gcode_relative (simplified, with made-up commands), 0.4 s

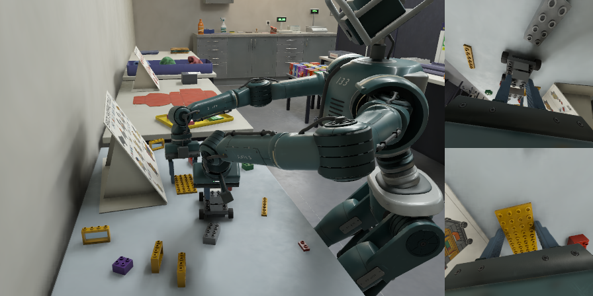R 579 13 15, -7 17 -98, -93 -36 1, 62. L 438 219 79, 11 -53 -84, 98 21 0, 30. Base. Camera 292 1053 533, 14 -92 -36, -99 -15 0

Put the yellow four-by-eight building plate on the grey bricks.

T1 G91 G1 X0.0 Y0.0 Z0.0 A0.0 B0.0 C0.0 S52.5
T2 G91 G1 X-0.5 Y1.3 Z6.9 A-0.5 B-0.3 C0.0 S1.1
